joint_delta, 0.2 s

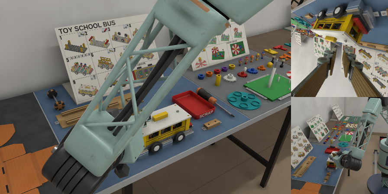R joints 23 52 95 -59 87 -47, 561 -542 136, -71 -63 -32, 71 -65 -27, 20. Torso joints 22. Base. Camera 860 -19 579, -44 -72 -54, -86 51 2

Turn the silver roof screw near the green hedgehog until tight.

R529433522571376310500 B500500500
